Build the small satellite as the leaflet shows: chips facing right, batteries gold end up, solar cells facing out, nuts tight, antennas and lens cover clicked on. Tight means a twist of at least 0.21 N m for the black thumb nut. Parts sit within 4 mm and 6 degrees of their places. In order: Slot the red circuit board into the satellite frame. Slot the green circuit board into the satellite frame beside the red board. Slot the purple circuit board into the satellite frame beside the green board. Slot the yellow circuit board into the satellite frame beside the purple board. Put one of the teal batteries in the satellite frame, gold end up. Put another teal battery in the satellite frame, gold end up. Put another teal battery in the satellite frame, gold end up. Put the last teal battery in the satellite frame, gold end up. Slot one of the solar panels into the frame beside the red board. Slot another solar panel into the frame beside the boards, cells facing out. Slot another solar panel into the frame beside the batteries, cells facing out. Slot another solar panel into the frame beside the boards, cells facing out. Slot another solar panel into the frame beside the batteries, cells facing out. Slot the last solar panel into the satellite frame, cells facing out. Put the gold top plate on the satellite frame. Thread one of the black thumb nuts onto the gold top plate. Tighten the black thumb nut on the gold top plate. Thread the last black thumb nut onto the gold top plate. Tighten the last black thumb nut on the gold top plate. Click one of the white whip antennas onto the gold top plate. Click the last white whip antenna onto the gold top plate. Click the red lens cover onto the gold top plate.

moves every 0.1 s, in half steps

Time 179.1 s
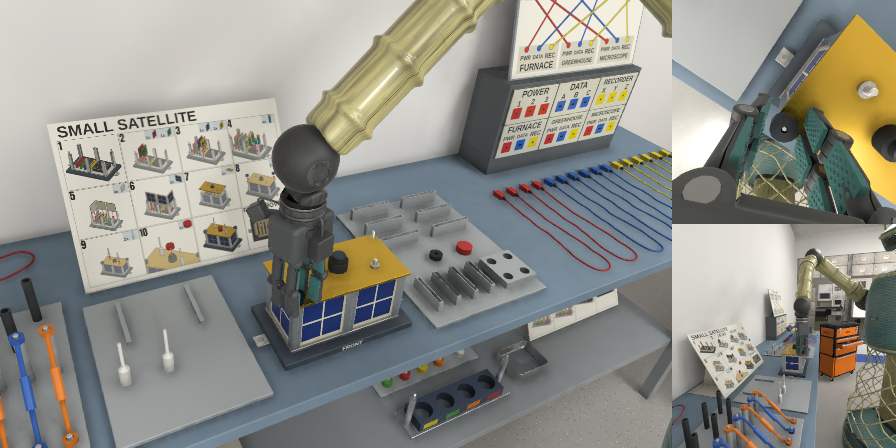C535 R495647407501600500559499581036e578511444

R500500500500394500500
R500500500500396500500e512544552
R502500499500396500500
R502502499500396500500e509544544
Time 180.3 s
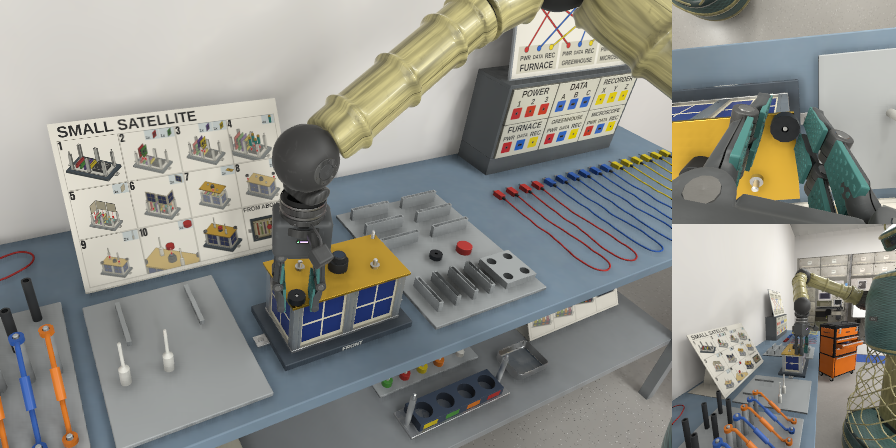C535 R495648407501600501402501479036e584537469

R499500498500394500500
R500502500500418500500e504524514
R500500500500462500500
hold
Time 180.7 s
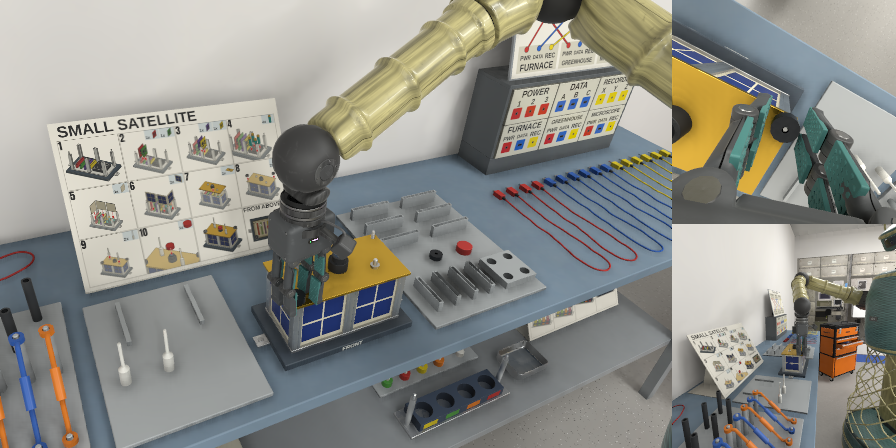C535 R495648407501600501423501437036e585542472

hold
R501500497500500500464
hold
R500500500
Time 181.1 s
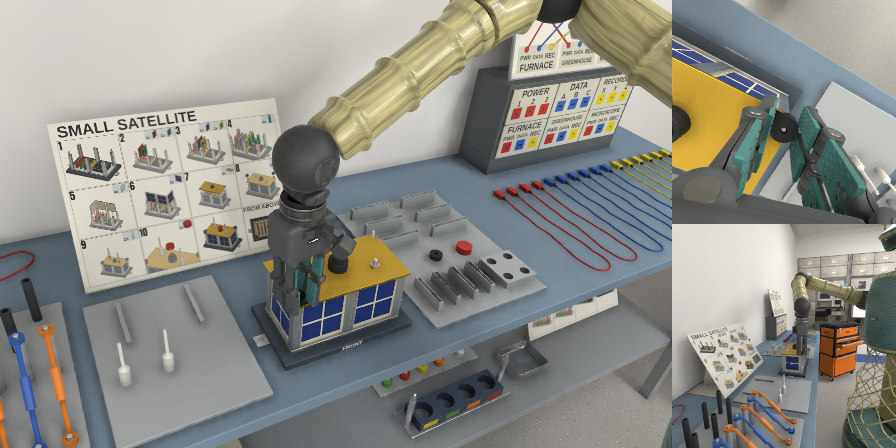C535 R495648407501600501423501437024e584542471

hold
hold
hold
R500498500500524500500
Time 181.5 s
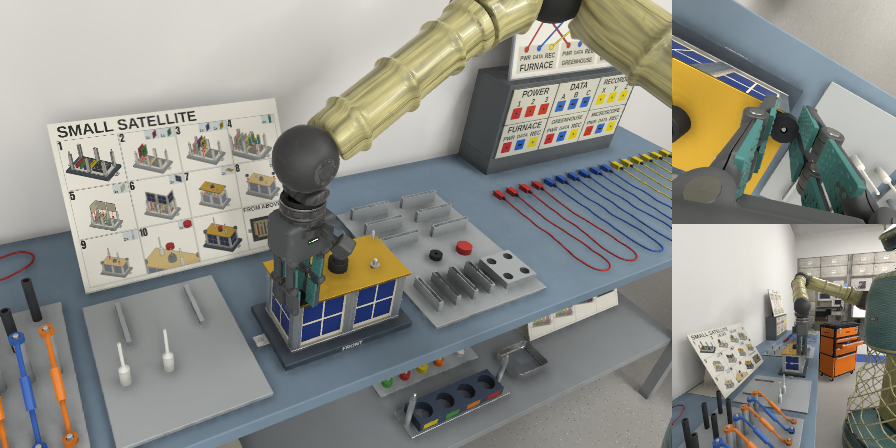C535 R495648407501600500421501439023e584542471

R500498500500566500500e496484490
R500498500500596500500
R500498500500604500500e496468483
R502498499500604500500
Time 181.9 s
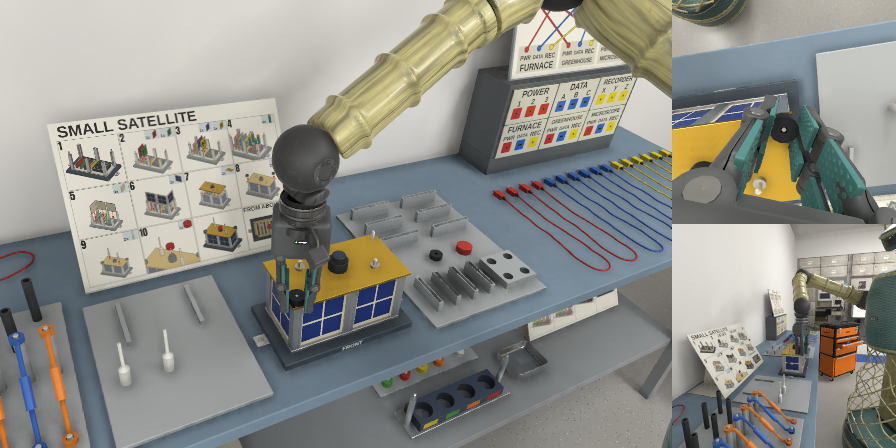C535 R495648407500600500400500505023e584537469

R502498499500604500500e496468479
R502498499502604499500
R502498499502604499500e493466474
R502498499500604500500
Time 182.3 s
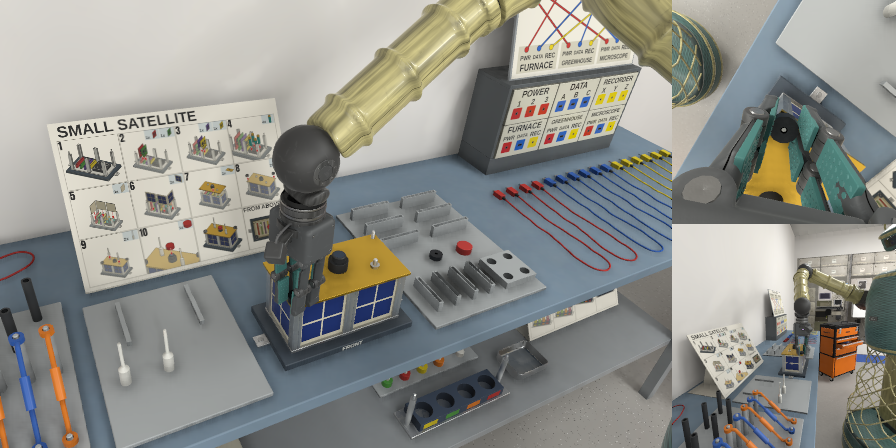C535 R495648407500600500434500575023e583530464

R502498499500604500500
R502498499501604497500e491460463
R502498499501604497500
R502498499500604500500e489458457
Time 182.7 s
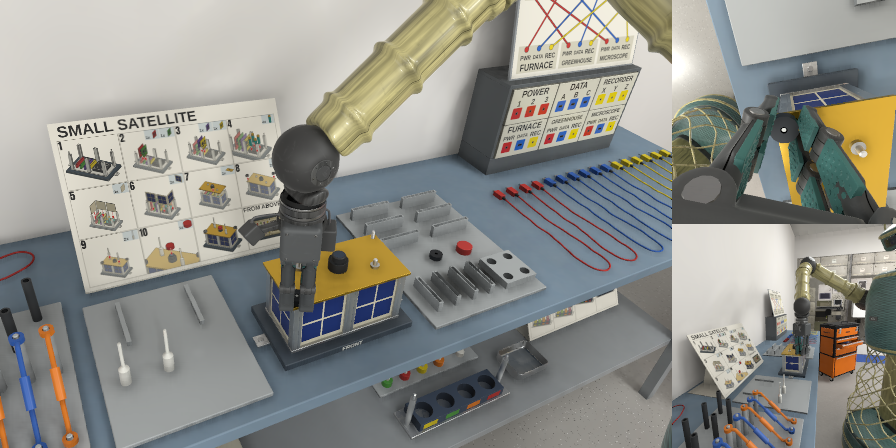C535 R495648407500600500508500600023e581521456

R502500499502604499500
R502500499502604499500e488458448
R502500499502604499500
R502500499502604499500e487458439
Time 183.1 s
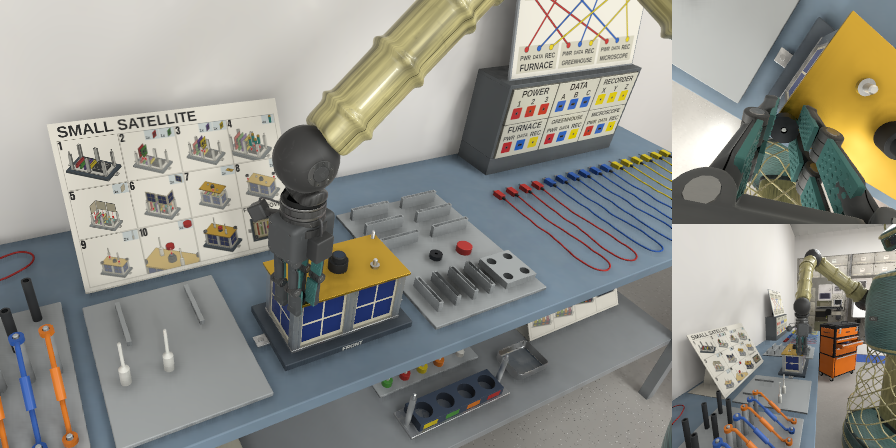C535 R495648407500600500577500564023e578512445

R502500499502604499500
R502500499502604499500
R502500499502604499500e487466430
R502500499502604499500
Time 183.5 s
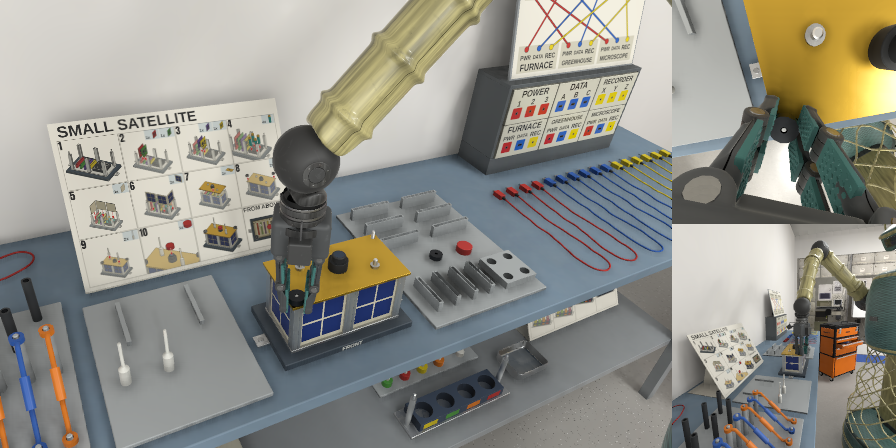C535 R495648407500600500599500489023e575503431

R502500499501604497500
R502500499501604497500e484474423
R502500499502604499500
R502500499502604499500e483482421
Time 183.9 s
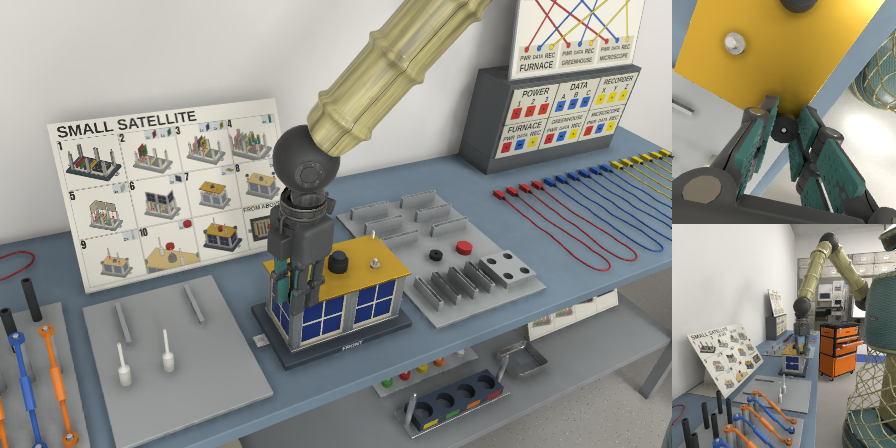C535 R495648407500600499562500421023e572498414

R502500499502604499500
R502500499502580499500
R502500499502536499500
R502500499502508499500
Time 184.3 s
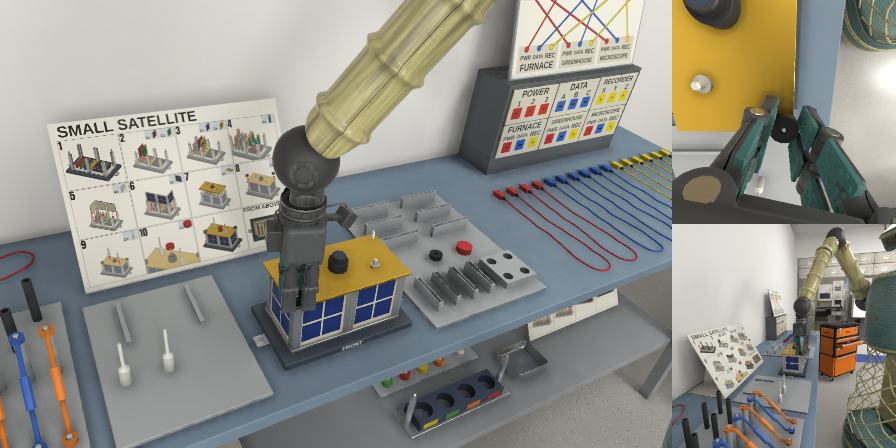C535 R495648407500600500520500402022e570496402

hold
hold
R502500499502500499513
hold
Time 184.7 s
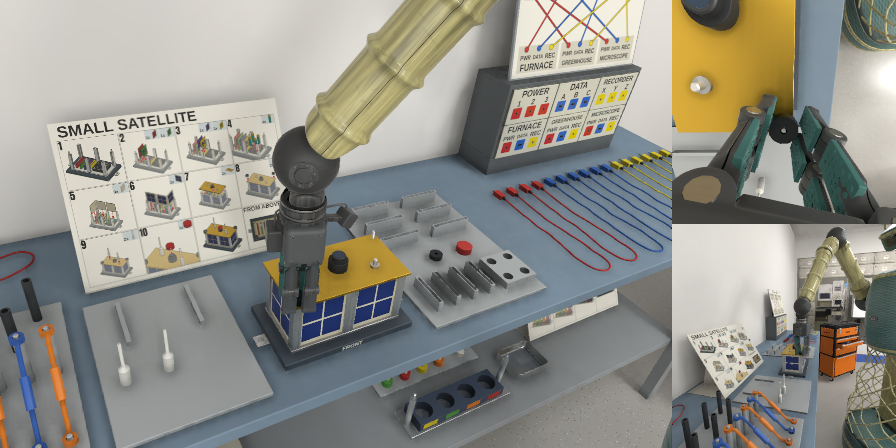C535 R495648407500600500519500402035e570495401

R500500500500498500500
hold
R500500500500476500500e503504524
R502500499500434500500
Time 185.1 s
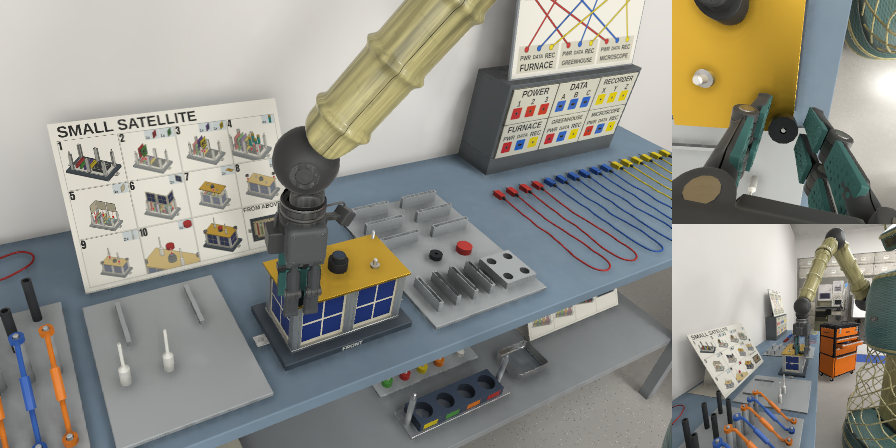C535 R495648407500600500534500406036e570496403

R500500500500406500500e513512570
R498498501500400500500
R500498500500400500500e513520577
R501500497500398500500
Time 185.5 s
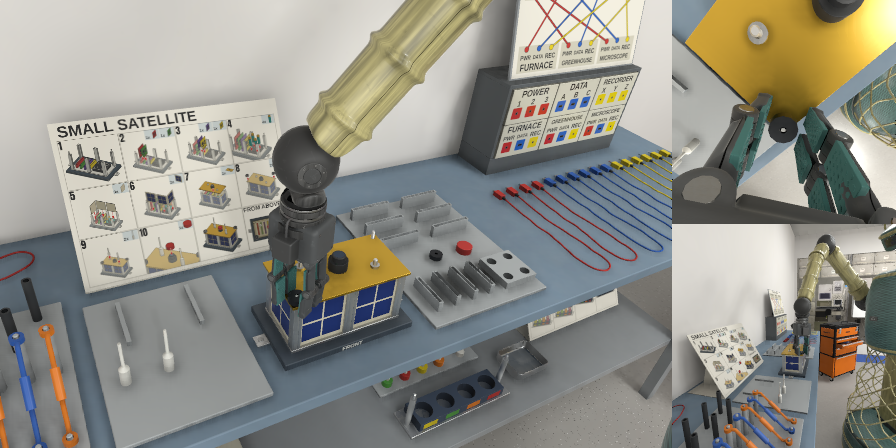C535 R495648407500600501590500456036e573499419

R500500500499398498500e513528577
R500500500499398498500
R500500500498398501500e516536573
R499500498498398501500e516538573
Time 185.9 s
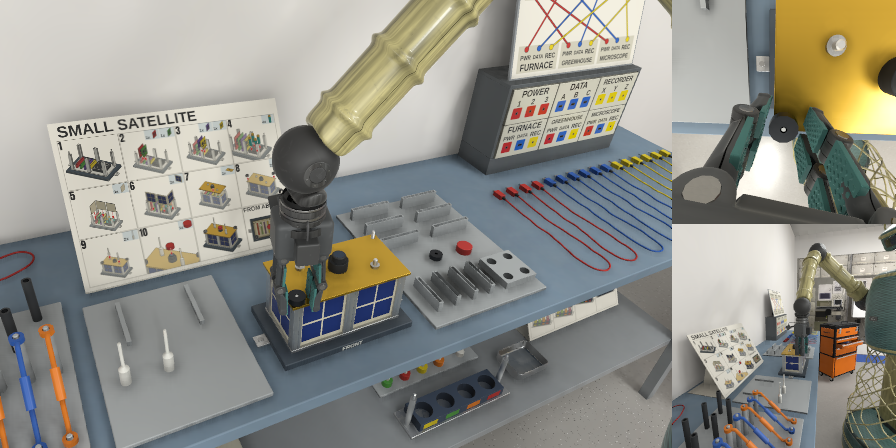C535 R495648407501600500594500533036e576506435

R500500500500400500500e514540567
R500500500500400500500
R499500498500398500500e513542558
R499498498500398500500
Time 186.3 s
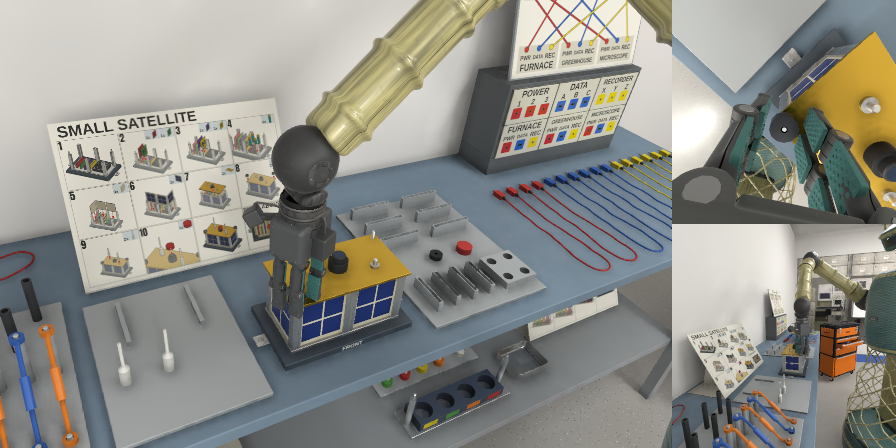C535 R495648407501600500544499590036e579515449

R500500500500398500500e511542550
R500500500500398500500
R502502499500398500500e510542541
R501500497500398500500
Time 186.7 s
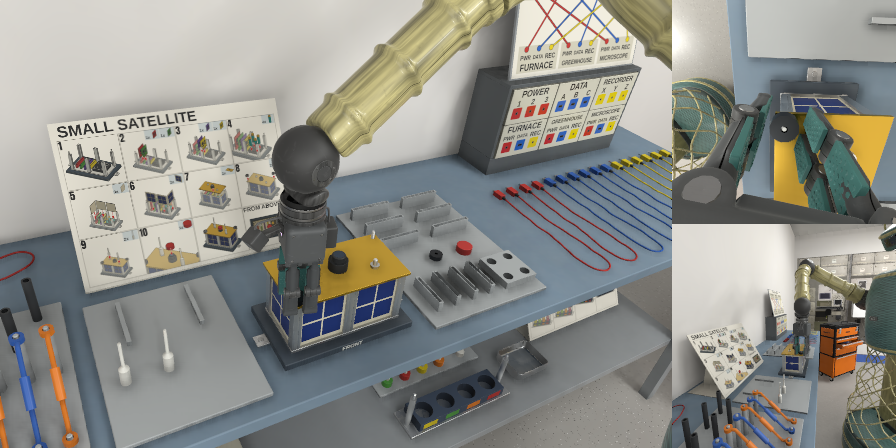C535 R495648407501600501477500597036e581524458

R500500500500398500500e508540535
R500500500500398500500
R500500500500398500500e509536530
R499500498500398500500
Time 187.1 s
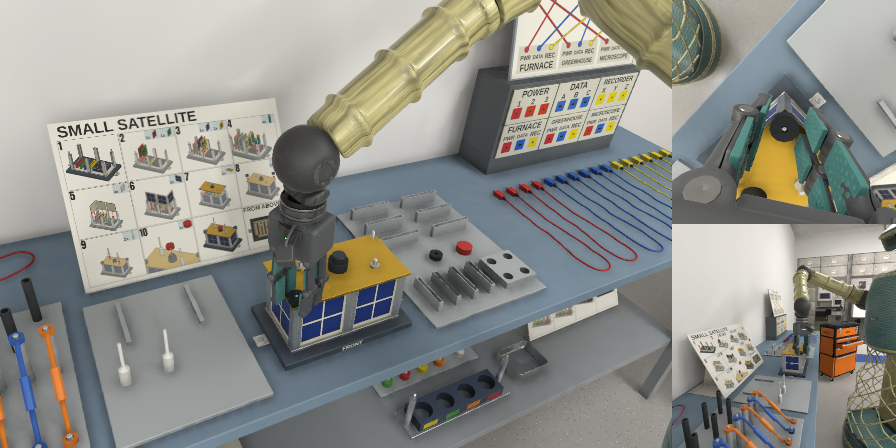C535 R495648407501600500410500544036e583532465

R500500500500398500500e506536525
R500500500500398500500
R502500499500422500500e504528517
R500500500500464500500
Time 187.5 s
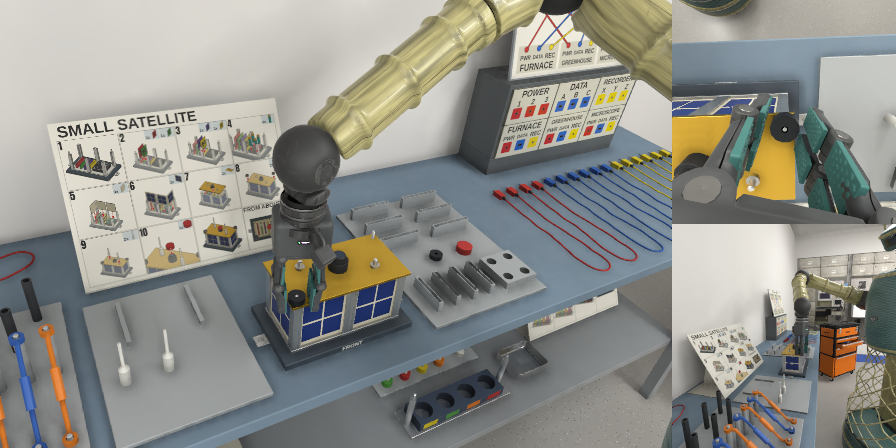C535 R495648407501600501402501481036e584539470

hold
R499500498
R499500498500500500464
hold
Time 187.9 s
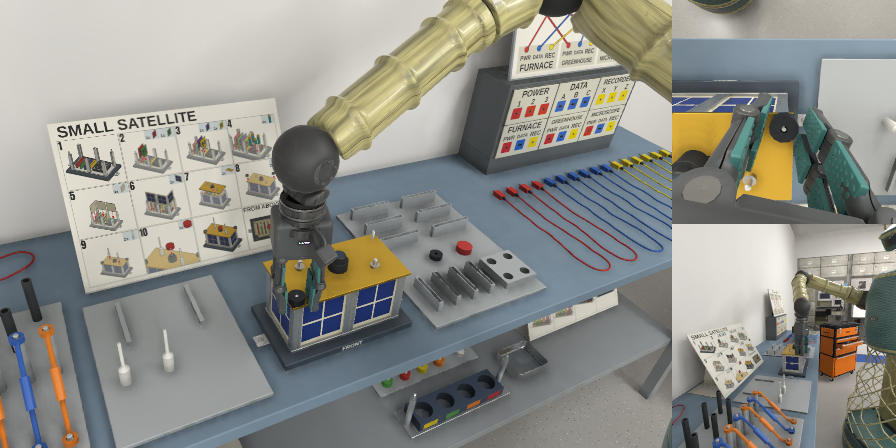C535 R495648407501600500402501480034e584539470

hold
hold
R502498499500524500500
R502498499500564500500
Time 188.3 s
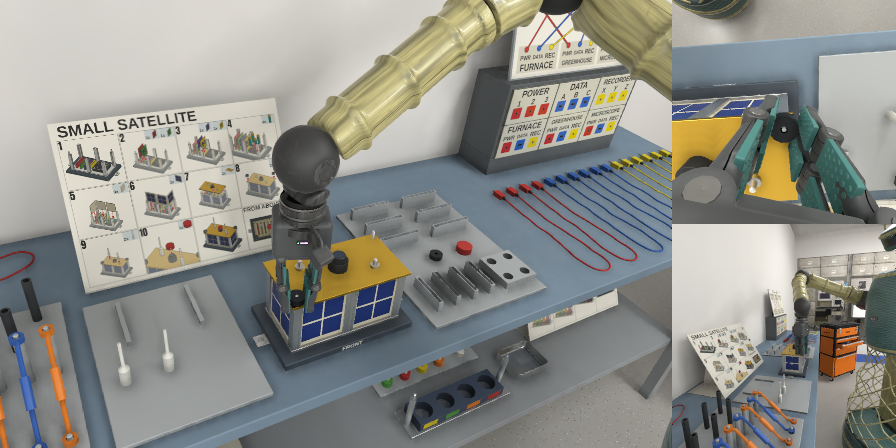C535 R495648407500600500400500494023e584539470

R502498499500592500500e496472483
R502498499500600500500
R502498499500602500500e494466475
R502500499499602498500
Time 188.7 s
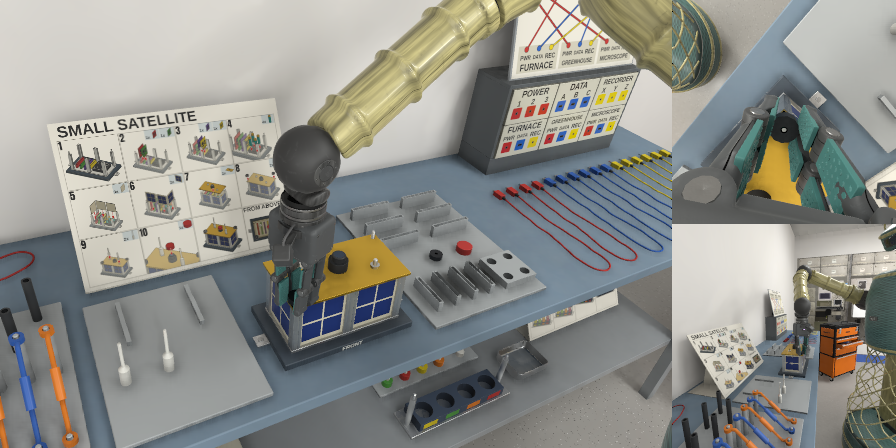C535 R495648407500600500424500565022e583532465

R500500500499602498500e493464471
R502500499501602497500e492464469
R502500499501602497500
R502500499501600497500e491462463
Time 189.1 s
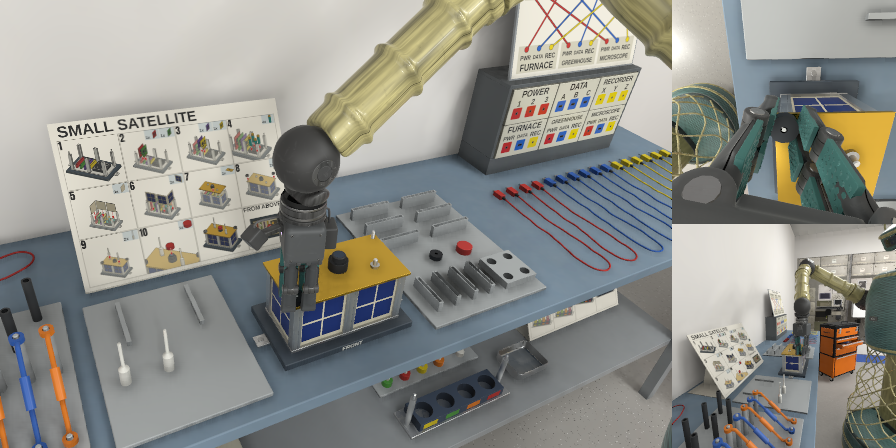C535 R495648407500600500492500600022e581523458

R502500499502600499500
R502500499502602499500e489460457
R502500499500602500500
R502500499499602498500
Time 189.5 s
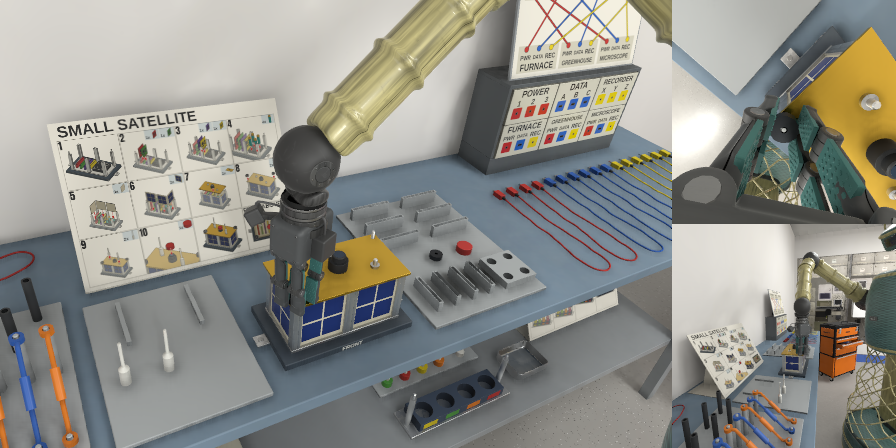C535 R495648407500600500564500577022e579515449

R502500499501600497500e487460442
R502500499502600499500
R502500499502602499500e487462435
R502500499502602499500
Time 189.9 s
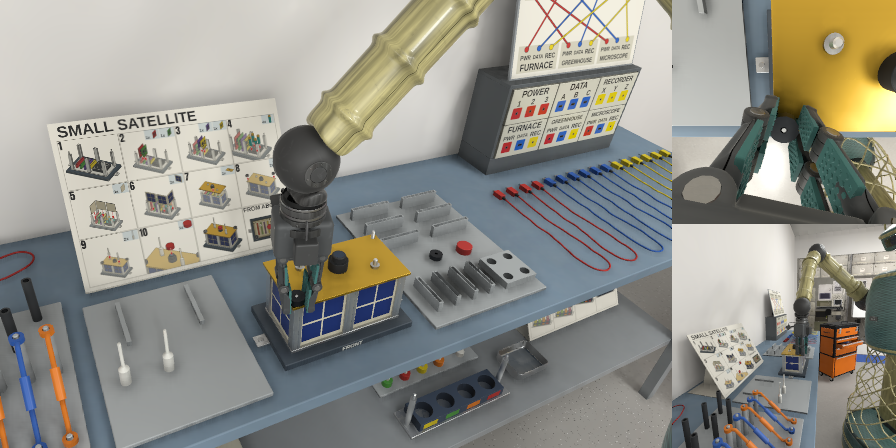C535 R495648407500600500600500510022e576506436

R502500499502600499500e486468429
R502500499501600497500
R502500499501602497500
R502500499502602499500e483476421
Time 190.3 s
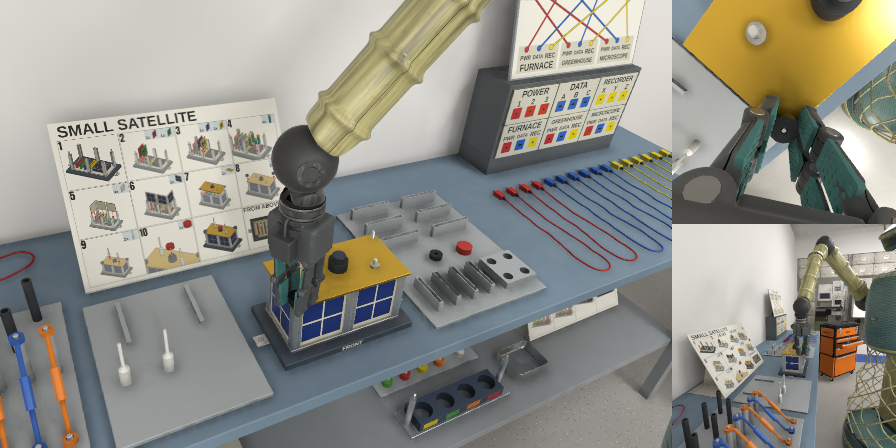C535 R495648407501600499578499438022e573500420

R502500499502602499500
R502500499502602499500e486484421
R502500499502580499500
R502500499502540499500
